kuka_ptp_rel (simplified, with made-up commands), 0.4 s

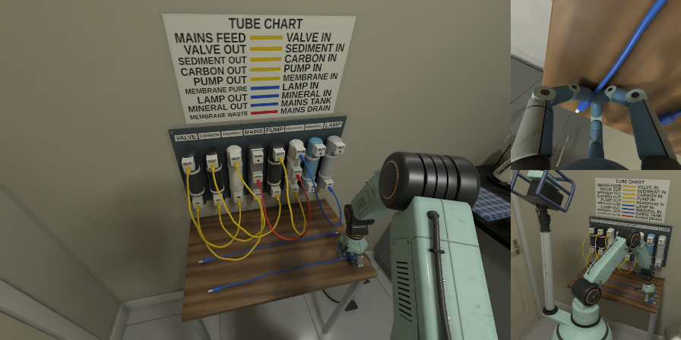R joints 24 43 103 -14 28 -12, 421 -242 804, -6 -15 -99, 100 1 -6, 1, tips 0 -13 132, 3 2 132, -7 5 131. Torso joints 281. Base. Head -8 36. Camera 59 198 1547, 80 -11 -59, -14 -99 0

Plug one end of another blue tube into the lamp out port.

PTP_REL {A1 0.56, A2 -3.77, A3 0.15, A4 1.52, A5 3.46, A6 -2.26}
GRIP(4.0)
SET_thumb({thumb_x 0.0, thumb_y -1.1, thumb_z 1.3})
SET_index({index_x 1.5, index_y 0.6, index_z 2.3})
SET_middle({middle_x -0.5, middle_y 0.5, middle_z 1.6})
